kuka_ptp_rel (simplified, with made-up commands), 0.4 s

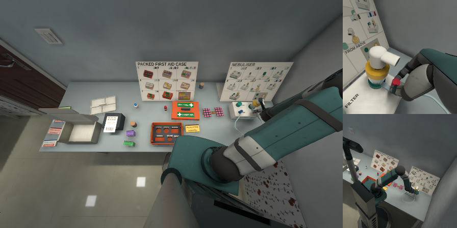R joints 36 35 129 -27 40, 488 -275 118, 39 19 -90, 38 -92 -3, 4, tips 14 32 124, 16 59 126, 6 45 62. Torso joints 694. Base. Camera -4 190 822, 39 12 -92, 29 -96 0

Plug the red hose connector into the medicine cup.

PTP_REL {A1 -0.06, A2 0.94, A3 -0.23, A4 -0.71, A5 0.05}
GRIP(0.0)
